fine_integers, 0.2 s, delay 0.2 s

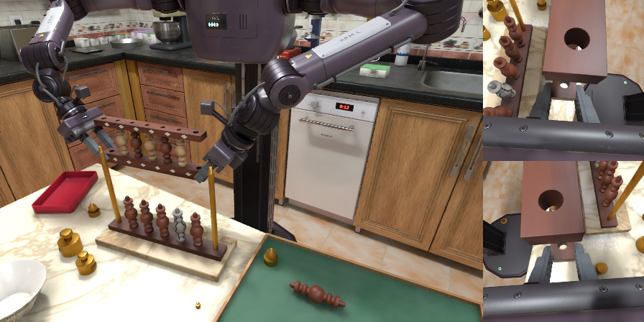R 415 -232 145, -1 64 -77, 100 1 0, 29. L 414 47 144, 0 -63 -77, -100 -1 0, 29. Base. Camera 948 348 512, -82 -32 -48, -36 93 -1
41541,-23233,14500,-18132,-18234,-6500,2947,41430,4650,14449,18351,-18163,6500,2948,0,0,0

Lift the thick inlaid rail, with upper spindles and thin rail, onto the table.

40646,-23906,5648,-18106,-18271,-6512,6,40484,3980,5584,18332,-18139,6583,0,-2,-4,-2
